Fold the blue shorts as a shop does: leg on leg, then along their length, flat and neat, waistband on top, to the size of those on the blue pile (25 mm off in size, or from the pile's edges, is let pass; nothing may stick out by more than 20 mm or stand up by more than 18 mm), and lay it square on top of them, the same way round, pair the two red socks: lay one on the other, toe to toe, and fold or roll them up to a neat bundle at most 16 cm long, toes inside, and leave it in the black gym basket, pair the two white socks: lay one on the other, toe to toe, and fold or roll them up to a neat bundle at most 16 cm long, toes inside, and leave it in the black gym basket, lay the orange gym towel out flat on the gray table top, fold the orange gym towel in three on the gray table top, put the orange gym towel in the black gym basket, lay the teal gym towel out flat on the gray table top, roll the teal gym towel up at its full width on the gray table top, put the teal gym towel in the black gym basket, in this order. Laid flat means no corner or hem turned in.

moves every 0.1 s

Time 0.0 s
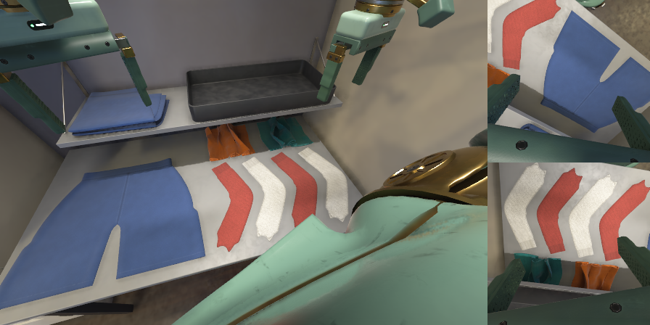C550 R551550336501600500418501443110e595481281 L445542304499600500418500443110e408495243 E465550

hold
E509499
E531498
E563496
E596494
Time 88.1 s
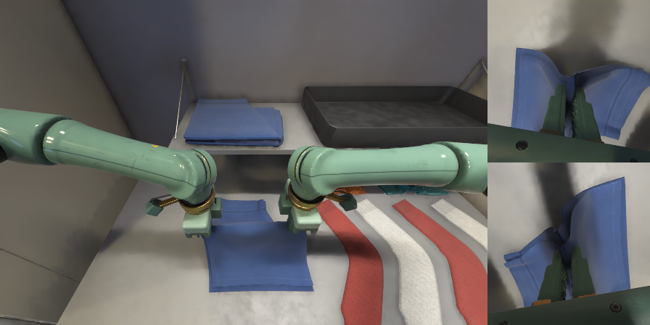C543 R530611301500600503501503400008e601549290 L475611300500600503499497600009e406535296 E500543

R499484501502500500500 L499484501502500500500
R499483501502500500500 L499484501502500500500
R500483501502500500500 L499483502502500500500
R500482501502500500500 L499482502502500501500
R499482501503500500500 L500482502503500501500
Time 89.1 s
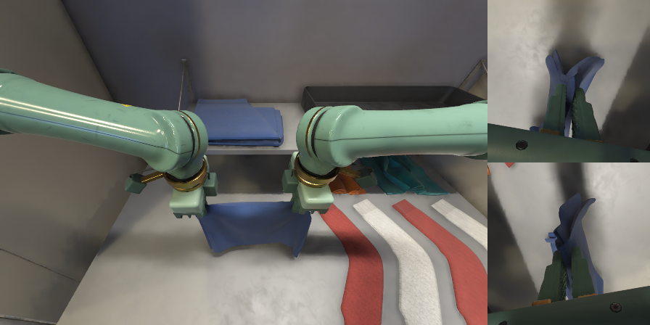C543 R529591303500599512501512401008e600534290 L475591303500599513499487599009e404520291 E500543

R498478503503500500500e500489499 L499478504503500500500
R499477503504500500500 L498478504503500501500
R499477503505500500500 L498477504504500501500
R499476504506500500500 L499476505507500500500
R498476505508500500500 L498476506508500500500
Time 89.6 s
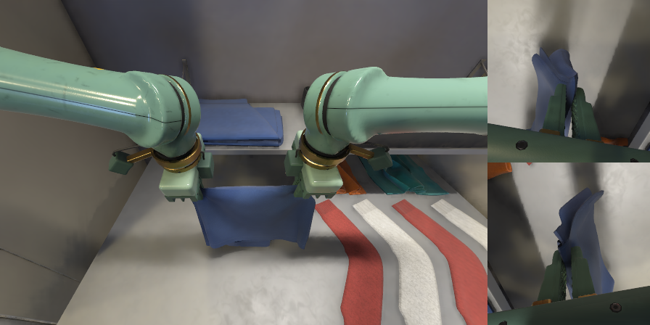C543 R528579306500598520501520402008e600526289 L474579305500598521499479598009e403512288 E500543

R498475506509500500500 L498475507508500500500
R498474507509500500500 L498475507509500500500
R498474508509500500500 L498475508509500501500
R497474508509500500500 L497474508509500501500
R497474509509500500500 L497473509509500500500
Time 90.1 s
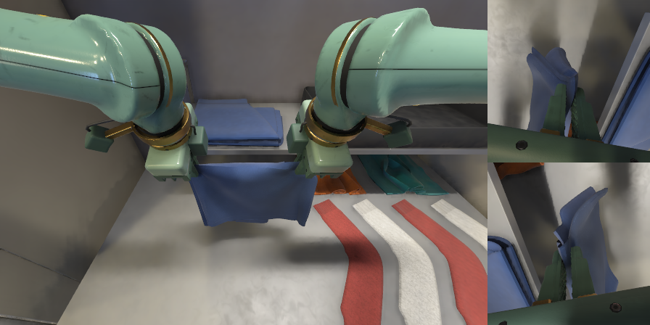C543 R527565310500593536501536407008e599517287 L473565310500593537499463593009e401505282 E500543

R497473510510500500500 L496473510510500500500
R497472510510500500500 L497473510510500500500
R497473510510500500500 L497473510510500500500
R497472511510500500500e495491498 L496473511510500500500
R496472511510500500500 L496473512509500500500
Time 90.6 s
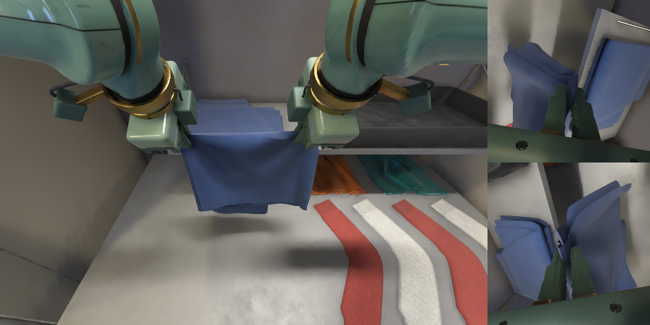C543 R525550316500585553501553415008e597510285 L471550316500585553499447585008e399499277 E500543

R496473511510500500500 L496473512510500500500
R496472512511500500500 L496472512511500501500
R496472512511500501500 L497471512510500501500
R497470513510500501500 L497470514510499500500
R497469514510500500500 L496470515511499500500
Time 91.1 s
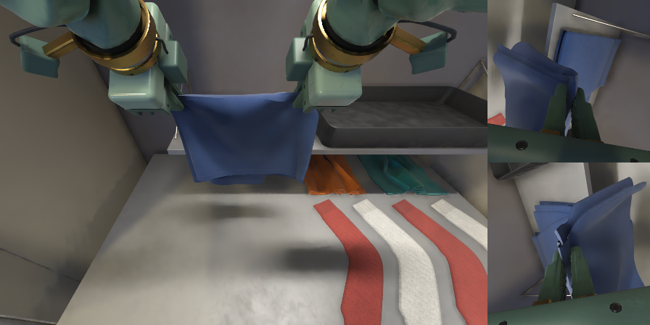C543 R523535323499574568500568426008e594505283 L469534323499574568499432574008e398496273 E500543

R496469515511500500500 L496470515511500500500
R496470515511500500500 L496470515511500500500
R496471516511500500500 L496470517511500500500
R496473517511500500500 L496473517511500500500
R496476518511500500500e493504506 L495476518511500500500
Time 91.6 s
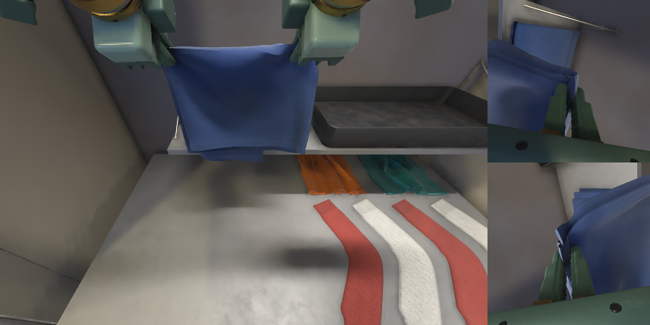C543 R521519333500559581501581441007e591502283 L467518332499559581499419559008e397496272 E500543

R496479518511500500500 L495480519511500500500
R496484519511500501500 L496484519510500500500
R496487520510500501500 L496488519509500500500
R497490521508500500500 L496490521509500500500
R497491523508500500500 L496491523508500500500
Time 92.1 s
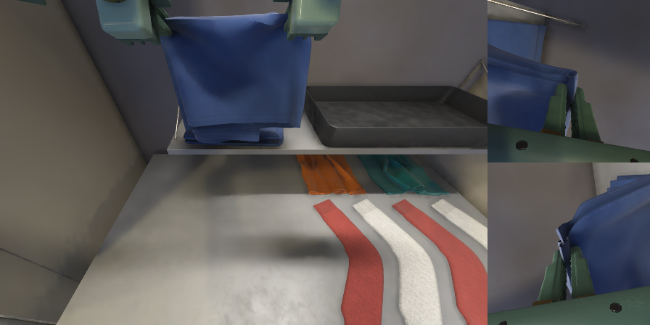C543 R519510344499544590500590456007e587506288 L464510343499544590499410544008e396499275 E500543

R496492524508500500500 L497492525507500500500
R497493525507500500500 L498493526507500500500
R498493526507500500500 L497493526507500500500
R498493527507500500500 L497494526507500500500
R498494527507500501500 L498495526507500500500
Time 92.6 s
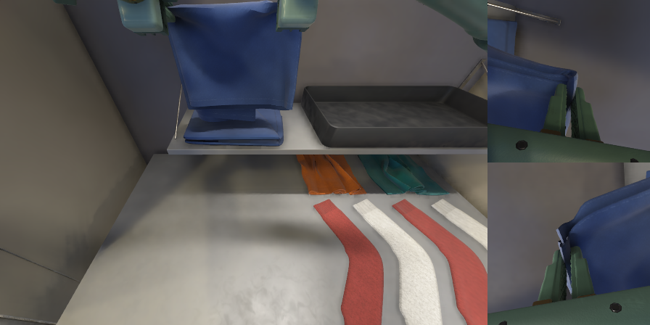C543 R517507359500533595500595467007e583512292 L462507358499532595499405532008e397505280 E500543

R498495526508500501500 L498495527507500500500
R498496526507500500500 L499495526507500500500
R499496526507500500500 L499495525507500500500
R498496524507499500500 L498496525507500500500
R498497523506499500500 L499497524507501500500
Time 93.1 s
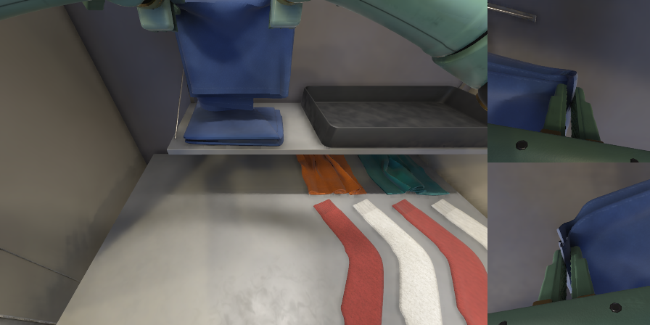C543 R516504373500521598500598479007e579517296 L461505373499521598499402521008e401510285 E500543

R499498522505500500500 L499498522505501500500
R499498521504500501500 L499499521504500500500
R499499521504500501500 L499498520504500500500
R500499520503500500500 L500499519503500500500
R500500519503500500500 L500499519503500500500
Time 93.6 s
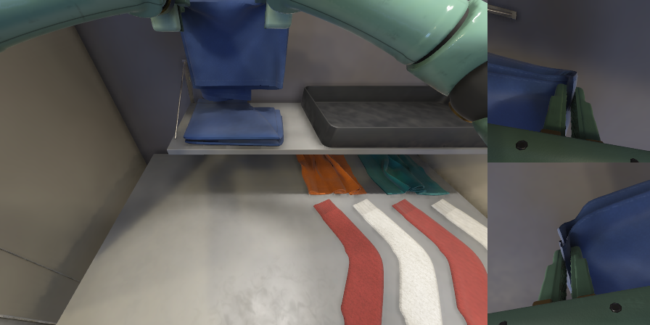C543 R515504386500514599500599486007e574520298 L461504386499514599500401514008e405514289 E500543

R500500518503500500500 L500500519503500500500
R499500518503499500500 L500500518503500500500
R500500518503500500500 L500500517
R500500516503500500500 L500501516502500499500
R500500516 L501500516503500499500
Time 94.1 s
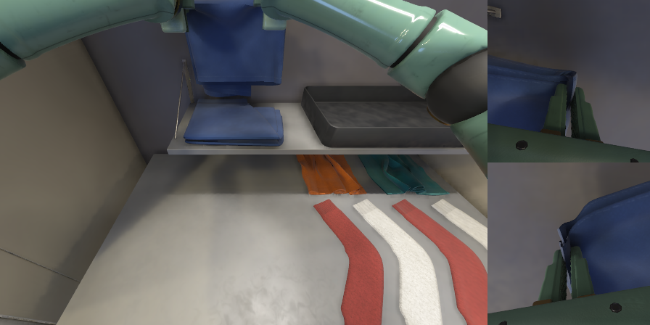C543 R515505397500510600500600490007e569522299 L461505396499510599500401510008e410516293 E500543

R500501516502500501500 L500500516503500500500e510501504
R500501515503500501500 L500501515503500500500
R500501513 L500501513
R501501513502500500500 L501501513502500500500
R501501513502500500500 L501500513
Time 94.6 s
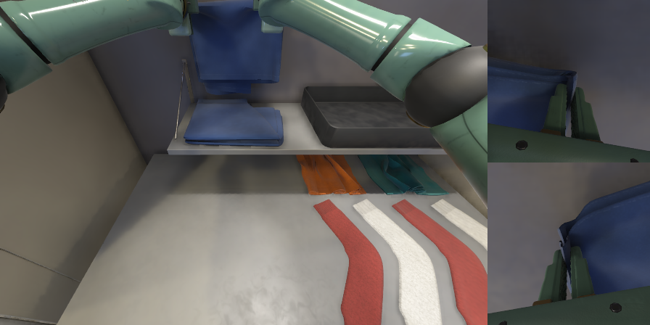C543 R515506406500506600500600494007e563523300 L461506405499506600500400506008e416518296 E500543

R500501512502500500500 L501501511502500500500
R500501511502500500500 L500501511502500500500
R500500509502500500500 L500501509502500500500
R500500505 L500500505
hold
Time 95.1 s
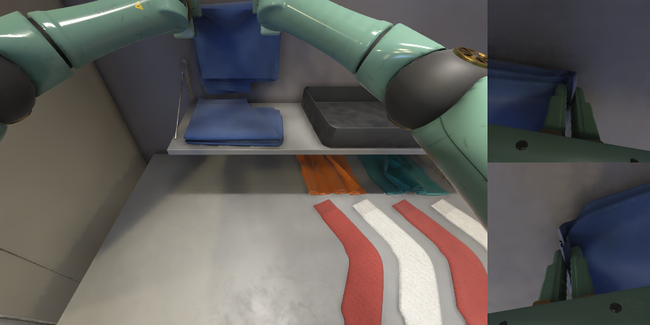C543 R515507412499504600500600496007e557524300 L461507411499504600500400504008e422520298 E500543

hold
hold
hold
hold
hold
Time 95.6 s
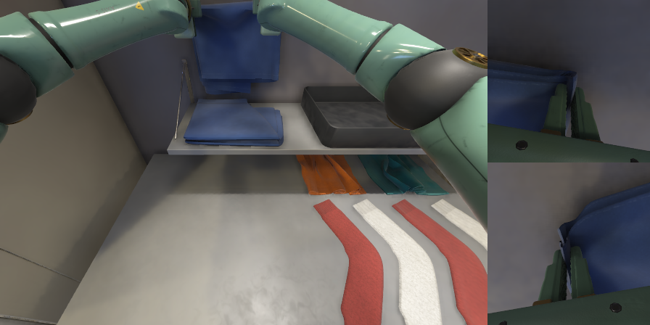C543 R515507412499504600500600496007e557524300 L461507411499504600500400504008e421520298 E500543

hold
hold
hold
hold
hold
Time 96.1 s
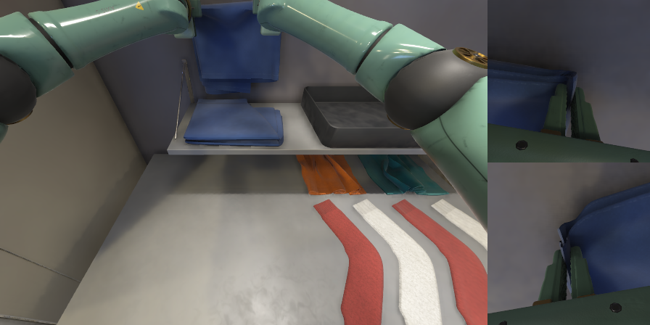C543 R515507412499504600500600496007e557524300 L461507411499504600500400504008e421520298 E500543

hold
hold
hold
hold
R498502499 L498502499
R497506500499500500500 L496506500500500500500
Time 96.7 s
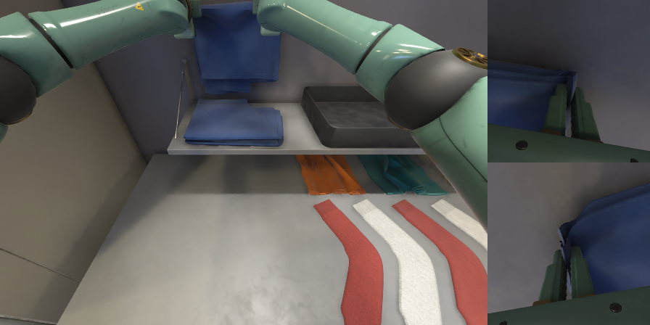C543 R515508412499504600500600496007e556524300 L461508411499504600500400504008e421520298 E500543

R496509500 L495508500499500500500
R495509499499500500500 L496509499
R496509498499500500500 L496509498499500500500
R497509497499500500500 L496509497499500500500
R498510495498500500500 L497510496498500500500
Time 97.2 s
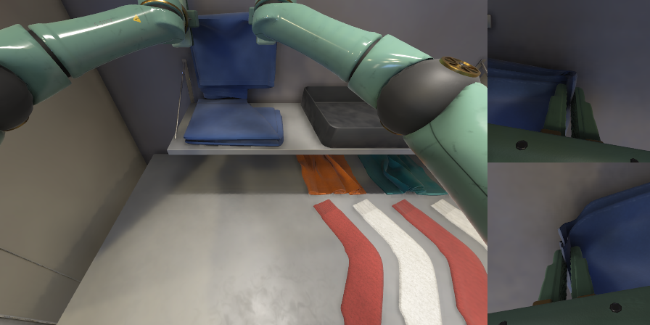C543 R513513412499507600500600493007e556526301 L458513411499506600500400506008e418523298 E500543

R499511493 L498511494
R500511490498500500500e513502500 L499511491498500500500
R501511488498500500500 L500511488498500500500
R501510487498500500500 L501511486498500500500
R502511487498500500500 L501512486498500500500e489499496
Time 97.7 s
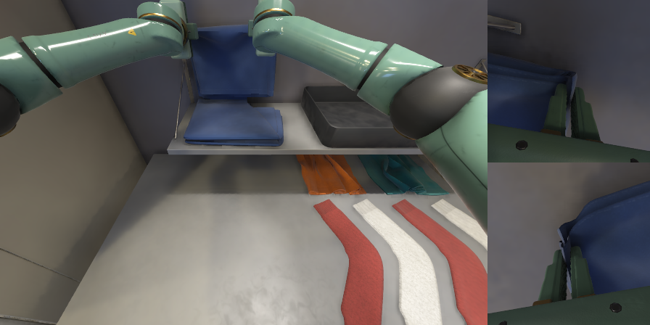C543 R512520406499511599500599489007e563529301 L458520406499510599500401510008e412525296 E500543

R502513487497500500500 L501512487497500500500e490500496
R501513487497500500500 L501513487497500500500e491502497
R501513487497501500500 L501514486497500500500e491502497
R500513486497501500500 L500513485497500500500e492503498
R501514486497500500500 L500514485496500500500
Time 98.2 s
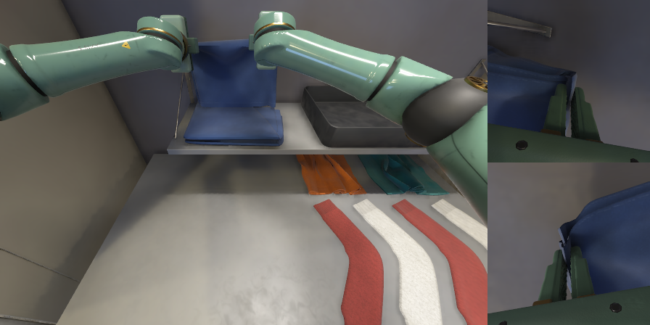C543 R513528399499516599500599484007e569532301 L459528399500516599500401516008e407526294 E500543

R501513486497500500500 L501513486496500500500
R502514485496500500500 L501514486497500500500
R501514485496500500500 L501514485497500500500
R501514485497500500500 L501514485496500500500
R501513485497500499500 L500514485496499500500
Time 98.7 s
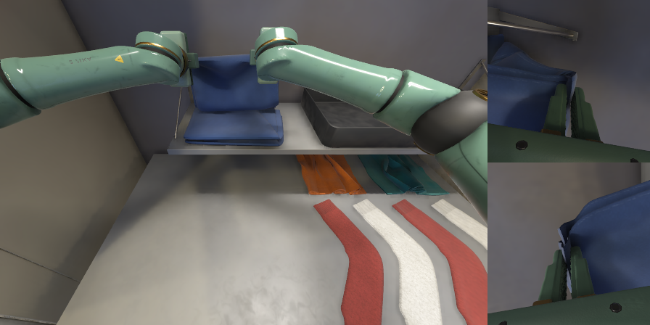C543 R513536391499523597500597477007e575536301 L459536391500523597500403523008e402528293 E500543

R501514485496501500500 L501514485497499500500
R501514486496501500500 L501513485497500500500
R501513486497500500500e508502498 L500513485496500500500
R501513485497500500500 L501513485496500500500
R501513486497500500500 L501513486497500500500
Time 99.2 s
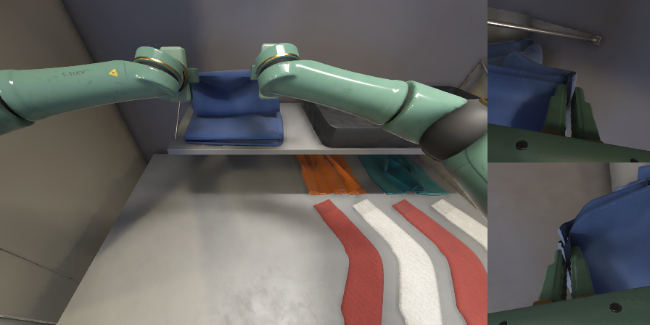C543 R514544383499529596500596471007e579538300 L460544383500529596500404529008e399530291 E500543

R501513486496500500500 L501513487497500500500
R501512487496500500500 L501513487497500500500
R501511487497500500500 L501512486497500500500
R501512487498500500500 L501511487497500500500e497499498
R501511488498500499500 L500511488497499500500
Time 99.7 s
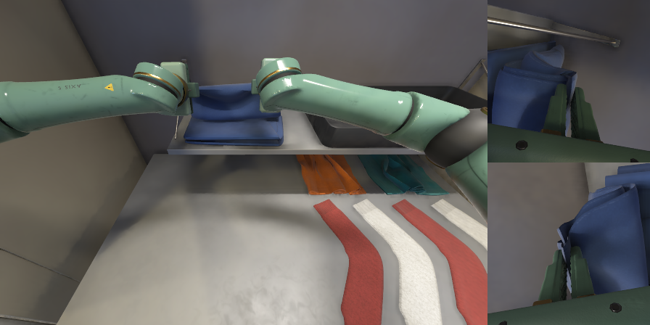C543 R514551376499534594500594466007e582541299 L460551376500534594500406534008e396531290 E500543

R501511489497501500500 L500511489
R501510490497501500500 L501510489498500500500
R500509490498500500500 L501509489497500500500
R500508490498500500500 L500508490
R501508491 L500508491498500500500
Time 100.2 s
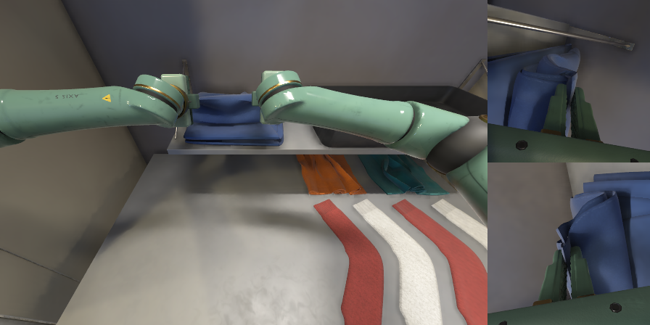C543 R515556370499538592500592462007e583544299 L460556370499538593500407538007e395533289 E500543

R501507492498500500500 L500508492498500500500
R501507493 L500507493
R501506494499500500500 L501506493499500500500
R500503496
hold
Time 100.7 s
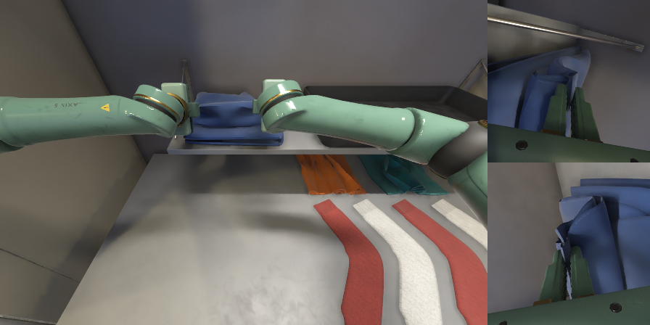C543 R515560367499540592500592460007e585546298 L460560367500540592499408540007e394534289 E500543

hold
R500499500499500500500
L500499499499500500500
hold
R500500499
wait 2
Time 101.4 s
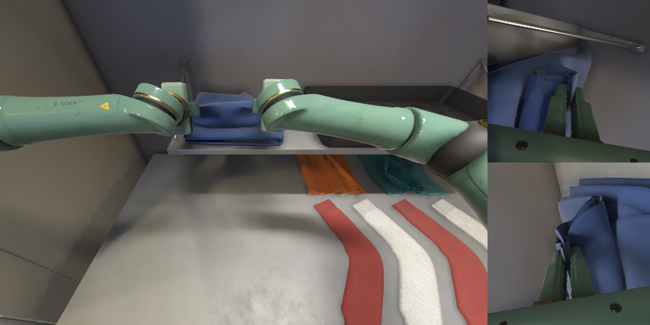C543 R515560367499541591500591459007e584545298 L460560367500541591499409541007e394534289 E500543

hold
R501501497 L500501497
R501503494499500499500 L500503494
R501505492 L500505492499500500500
R500506490499500500500 L500506491498500500500
R500506490498501500500e502499499 L501507490
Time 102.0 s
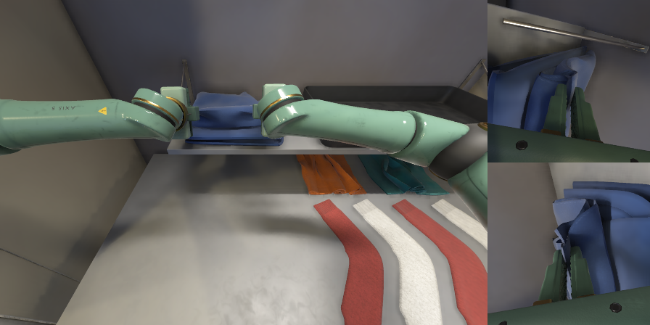C543 R515562364499542591500591458007e585547298 L461562364500542591499409542007e393534288 E500543

R501507490 L501508489498499501500
R501508489498500499500 L500508489498499501500
R501509489 L501509489498500500500
R500507491498500500500 L500508491498500500500
R500507492498500500500 L500507491498500500500
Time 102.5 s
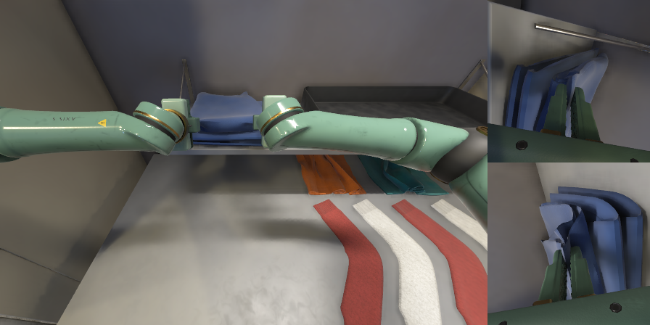C543 R515567358500545589501589455007e586548298 L461567358499545589500411545007e392536288 E500543

R501506493498500500500 L500506493498500500500
R501506494 L501505494
L500503497
L500501499
hold
hold
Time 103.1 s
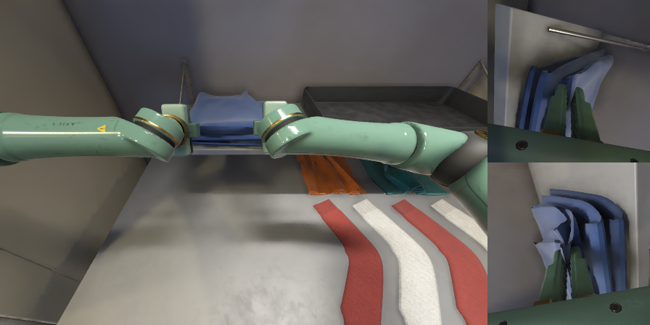C543 R515569356500547588501588453007e587549297 L461569356499546589500411546007e392537288 E500543

L500501499499500500500
hold
R500500499
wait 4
R500499498 L500500498
R500499496 L500500495
R500499494 L499500494
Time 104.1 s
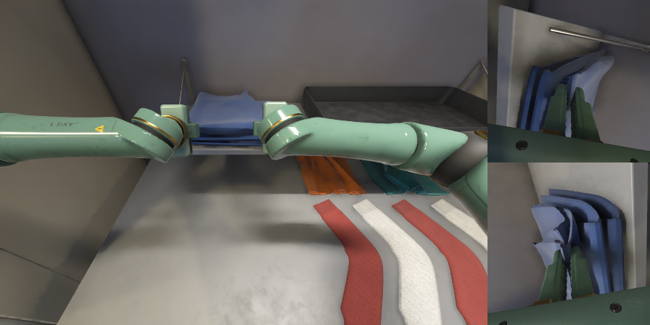C543 R515569355500547588501588453007e587549297 L461569355499546589500411546007e392537288 E500543

R499500494 L499500494
hold
hold
R500499499
hold
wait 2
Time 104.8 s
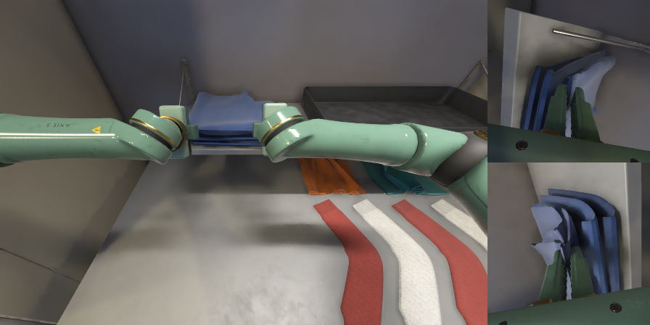C543 R515569354500547588501588453007e587549297 L461569354499547588500412547007e391537287 E500543

R500498501500500500508 L500498500500500500508
R500496501500500500518 L500496501500500500518
R500495501 L500495502
R500495502500500500505 L500496502500500500505
R500496502 L500496501
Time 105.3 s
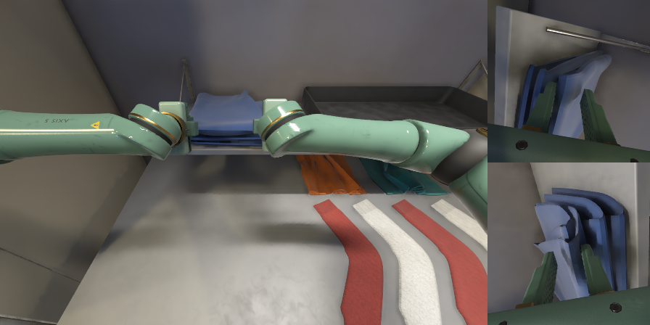C543 R515567355500547588501588453030e586548297 L461567355499547588500412547030e391536287 E500543

R500497500 L500497500
R500497495 L500497495e499496499
R500497490 L500497490e498494498
R501497486 L500496486
R501496483 L500495483
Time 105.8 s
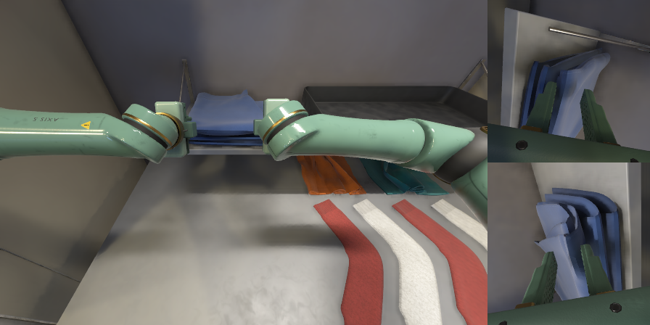C543 R515566350499547589501589453030e587548297 L461566350500547588500412547030e391534286 E500543

R500495480 L500494480
R500492477 L500492477
R500488470e498487501 L501489470
R500485463e496480502 L501486463
R500484460e494473502 L500484460
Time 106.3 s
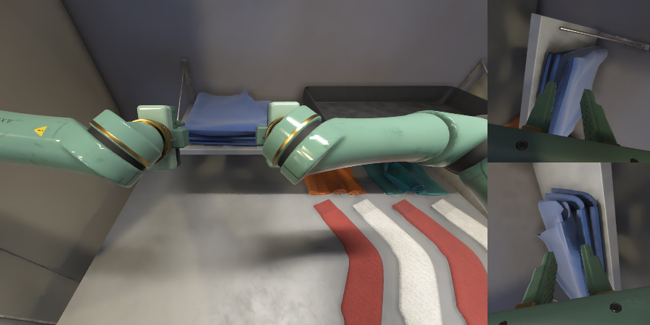C543 R515560334499547589501589453030e587542298 L461560334500546589500411546030e389529284 E500543

R500485463e494468501 L500486469
R500490477e494477500 L501492485
Re497490500 L501498497499499500500
R500500500
hold
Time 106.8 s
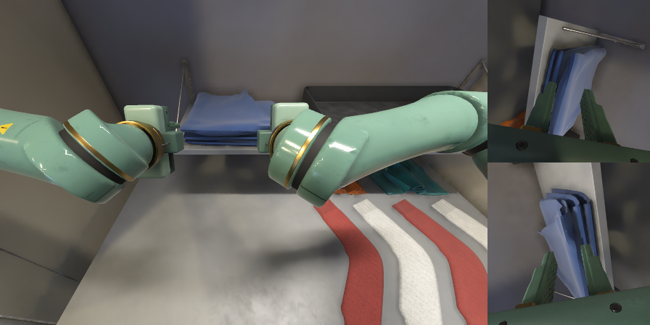C543 R515557326500547588501588453030e585533297 L461557328499547588499412547030e389524283 E500543

R500498500499500500495 L500499499500500500495
R504496505496500500500 L500497503496500500500
R508494511492500500490 L500495509492500500490
R510494516489500500500 L500495514489500500500
R510495519487500500492 L500496516488500500491
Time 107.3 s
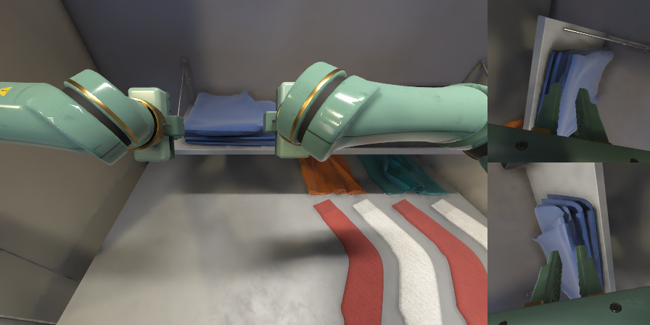C543 R519554332500558581501581442010e588535296 L461555333499558581500419558010e389523283 E500543

R507497522486500500500 L499498518486500500500
R504499524485500500500 L499500521485501500500
R501504524484499500500 L500504523484501499500
R498508524484499501496 L500508524484500499497
R496511524486500501500 L500511524486500500500
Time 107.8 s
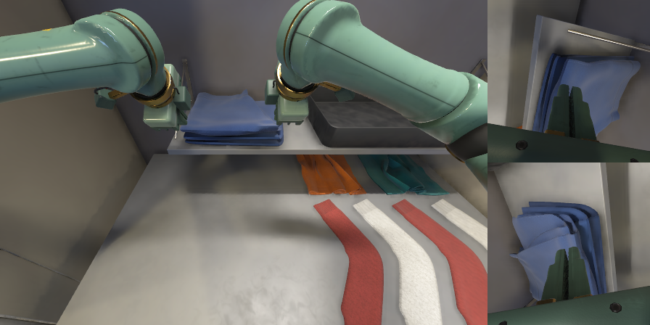C543 R520556346499580560501560420003e587537297 L461558345499580560500440580002e393523286 E500543

R494514523487500500495 L500514523487500500495
R493515519489500500500e480510507 L500515519489500500500
R494513515492500500500 L499512515492500500500
R496508508496500500500 L500507508496500500500
L500501502499500500500
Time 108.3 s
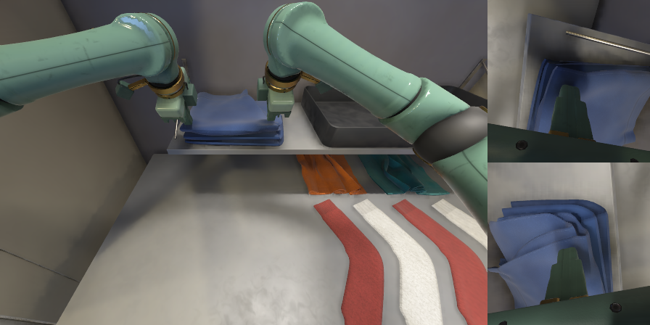C543 R517563354500589546501546411000e578541300 L461564353499588547500453588000e400526291 E500543

L500499499
hold
R500501500 L500501500
R500507500 L500506500
R500513499 L500512499
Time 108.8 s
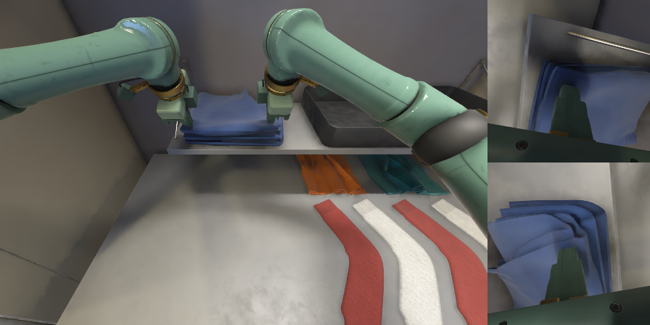C543 R517565354500588547501547412000e578542300 L461566354499588547500453588000e399527291 E500543

R501515499 L500513499
R500514499 L500512499
R500513499 L500511499
R500510500 L500510499
R500507500
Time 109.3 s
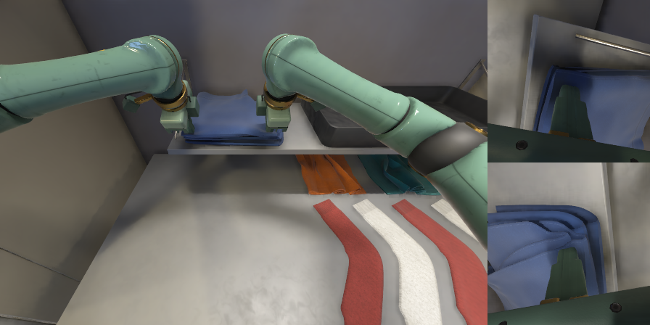C543 R517572354500588547501547412000e579547300 L461570354499588548500452588000e399530292 E500543

R500505500 L500505500
R500504501 L500504500
R500503501
L500504500
L500503501
R500503501
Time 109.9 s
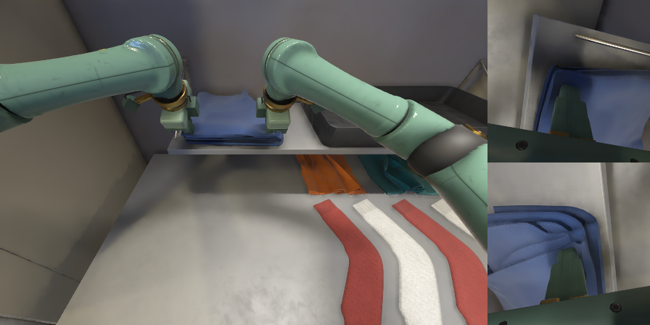C543 R517573354499588547501547412000e579548300 L461570354499588548500452588000e399530292 E500543

hold
hold
hold
hold
R500503500
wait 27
R500495500 L500497499
R500487499 L500491499
R500482498 L500486499
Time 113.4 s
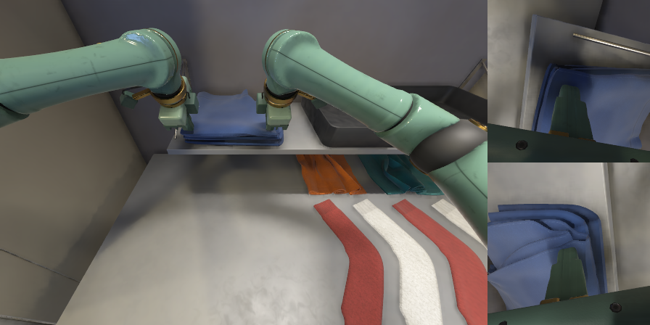C543 R517569353500588547501547412000e579545300 L461568353499588547500453588000e399528291 E500543

R501481497 L499483498
R505482497 L498481498
R510485498 L496482498
R517487500499500500500 L491484499
R522487501 L487485499
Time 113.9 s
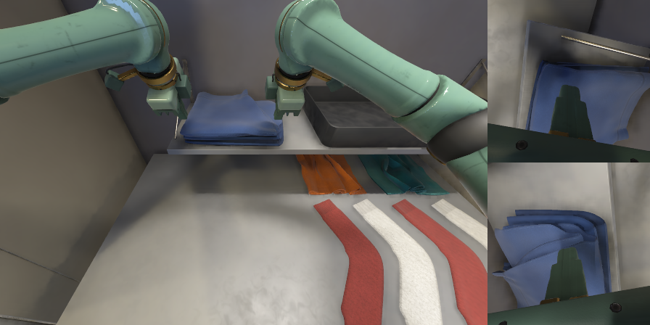C543 R523560353499589546501546411000e582539299 L458558352499588547500453588000e398524289 E500543

R527489502 L483485499
R531491503 L480486499500500499500
R534493504 L478489500
R533495505 L478492500
R531498505e516507492 L480494500
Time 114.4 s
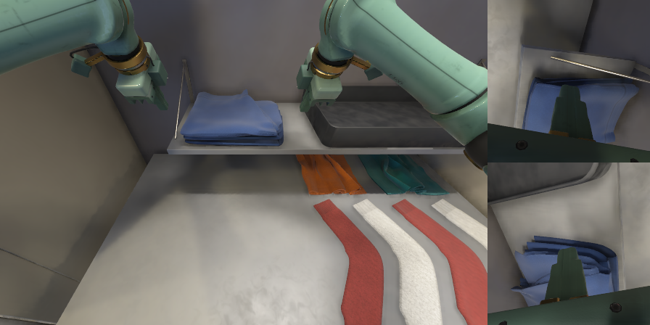C543 R540557355499589546501546411000e593539295 L446552353500588547499453588000e391523285 E500543

R527499504 L483495500
R515499501 L491497500
R505500500
hold
L500500499
